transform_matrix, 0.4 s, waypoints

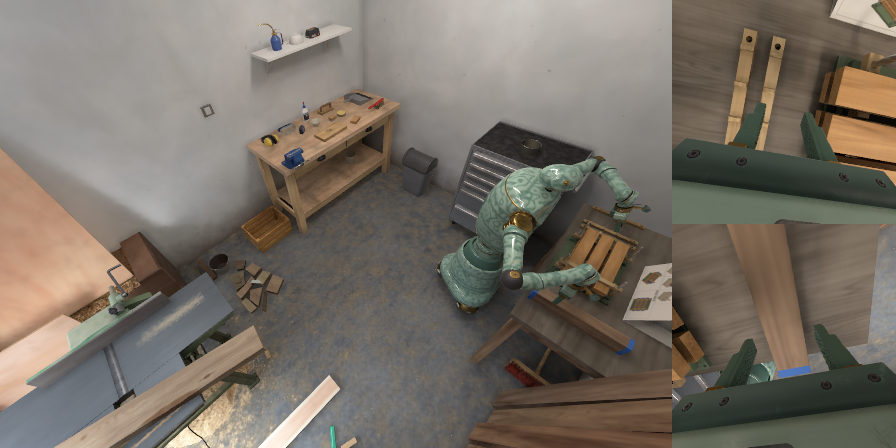R 407 -331 930, 0 0 -100, -1 -100 0, 75. L 484 314 942, 37 -1 -93, -1 -100 0, 46. Base. Camera 156 -1453 2236, -51 41 -75, 69 72 -8
right matrix: 1.000 -0.011 -0.004 0.407 -0.011 -1.000 0.000 -0.331 -0.004 0.000 -1.000 0.930; gripper: 0.075
left matrix: 0.929 -0.012 0.370 0.484 -0.010 -1.000 -0.007 0.314 0.370 0.002 -0.929 0.942; gripper: 0.046
base: 0.000 0.000 0.000

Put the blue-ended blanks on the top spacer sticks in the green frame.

right matrix: 1.000 -0.011 -0.005 0.407 -0.011 -1.000 0.000 -0.331 -0.005 0.000 -1.000 0.930
left matrix: 0.928 -0.011 0.373 0.484 -0.010 -1.000 -0.005 0.341 0.373 0.001 -0.928 0.890
